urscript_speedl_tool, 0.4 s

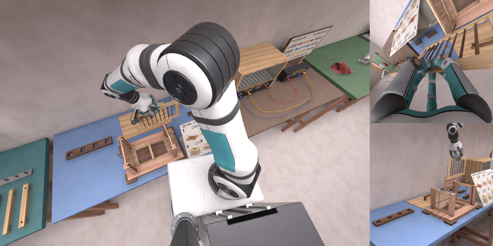R -150 602 423, 42 88 21, -40 -2 91, 15, tips 0 -9 145, 11 -3 147, 10 16 147, -9 16 146, -10 -2 149. Base. Camera 1004, 0 87 50, 100 0 0

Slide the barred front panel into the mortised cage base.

speedl(in_tool([0.133, -0.186, -0.067, 0.03, 0.01, 0.00]), a=5)
rq_move(255)
set_thumb([0.000, 0.000, 0.000])
set_index([0.001, 0.002, 0.000])
set_middle([0.000, 0.000, 0.000])
set_ring([0.000, 0.000, 0.000])
set_little([0.000, 0.000, 0.000])
set_base([0.000, 0.000, 0.000])
